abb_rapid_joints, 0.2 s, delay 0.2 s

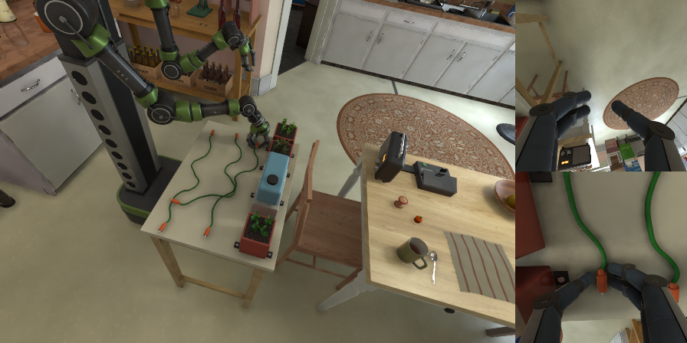R joints -26 22 74 -13 -59 -155, 616 25 17, -2 4 -100, -100 -8 2, 18, tips 0 -17 145, 12 18 146, -12 18 147. L joints 15 -3 134 -40 -87 -122, 461 410 204, 35 18 -92, 12 96 23, 29, tips 0 23 145, 12 -23 146, -12 -23 146. Torso joints 654. Base. Camera 742 -834 877, -7 63 -77, 96 25 12
T_ROB_R: MoveAbsJ [-26.2,22.5,73.5,-13.5,-59.2,-154.6], vmax, fine, tool0;
T_ROB_R: g_MoveTo 18.0;
T_ROB_R: Set_thumb [0.0,-17.1,144.9];
T_ROB_R: Set_index [11.5,18.0,146.4];
T_ROB_R: Set_middle [-11.5,17.9,146.7];
T_ROB_L: MoveAbsJ [15.4,-3.1,133.6,-39.5,-87.1,-122.0], vmax, fine, tool0;
T_ROB_L: g_MoveTo 28.8;
T_ROB_L: Set_thumb [0.0,23.3,145.3];
T_ROB_L: Set_index [11.5,-22.6,146.4];
T_ROB_L: Set_middle [-11.5,-22.6,146.4];
Set_torso [654.0];
Set_base [0.0,0.0,0.0];

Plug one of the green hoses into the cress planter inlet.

T_ROB_R: MoveAbsJ [-26.2,22.5,72.8,-13.5,-58.7,-154.5], vmax, fine, tool0;
T_ROB_R: g_MoveTo 0.0;
T_ROB_R: Set_thumb [0.0,6.4,134.1];
T_ROB_R: Set_index [11.5,-1.8,138.8];
T_ROB_R: Set_middle [-11.5,-2.2,138.9];
T_ROB_L: MoveAbsJ [15.4,-3.0,133.5,-39.5,-87.1,-121.9], vmax, fine, tool0;
T_ROB_L: g_MoveTo 28.9;
T_ROB_L: Set_thumb [0.0,23.7,144.9];
T_ROB_L: Set_index [11.5,-22.9,146.4];
T_ROB_L: Set_middle [-11.5,-22.9,146.4];
Set_base [0.0,-0.1,0.0];
